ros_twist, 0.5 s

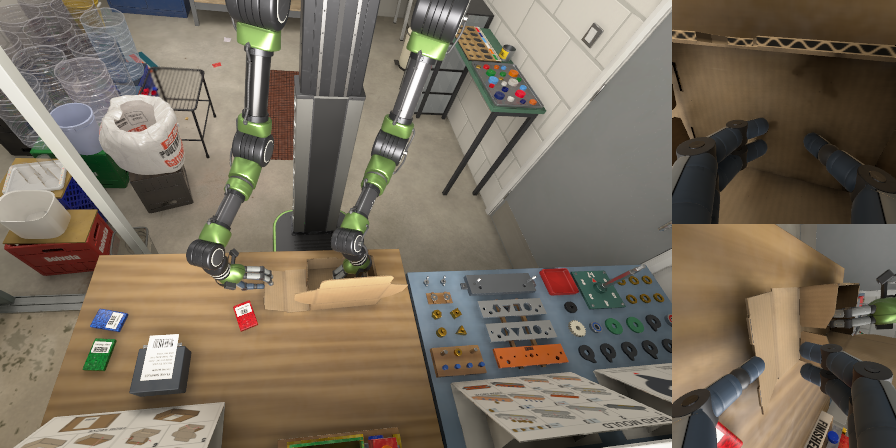R 493 -252 865, 3 82 -57, -5 58 82, 33, tips 0 -27 145, 12 23 146, -12 23 147. L 499 17 826, 14 -20 -97, 1 98 -20, 33, tips 0 28 146, 12 -23 147, -12 -23 147. Base. Camera 927 -196 1853, -54 17 -82, 12 98 12

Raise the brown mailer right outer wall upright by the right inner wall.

right_twist: {linear: {x: 0.000, y: 0.035, z: 0.027}, angular: {x: 0.00, y: 0.00, z: 0.00}}
right_gripper: {position: 0.024}
right_thumb: {thumb_x: 0.000, thumb_y: 0.001, thumb_z: 0.002}
right_index: {index_x: 0.000, index_y: 0.000, index_z: 0.000}
right_middle: {middle_x: 0.000, middle_y: 0.000, middle_z: 0.000}
left_twist: {linear: {x: 0.000, y: 0.012, z: 0.003}, angular: {x: 0.00, y: 0.00, z: 0.00}}
left_gripper: {position: 0.037}
left_thumb: {thumb_x: 0.000, thumb_y: -0.003, thumb_z: 0.000}
left_index: {index_x: 0.000, index_y: 0.000, index_z: 0.000}
left_middle: {middle_x: 0.000, middle_y: 0.000, middle_z: 0.000}
cmd_vel: {linear: {x: 0.000, y: 0.000}, angular: {z: 0.000}}
